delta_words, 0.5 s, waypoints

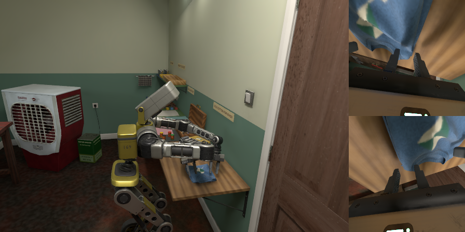R 135 762 1177, 25 92 -31, 95 -18 25, 34. L 277 771 1213, -11 91 -40, 98 17 12, 34. Base. Camera 1570, 1 31 95, 100 -3 0

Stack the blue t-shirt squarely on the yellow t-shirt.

R right 1 down 7 away 7 tipnear 1 L left 1 down 4 B500500500
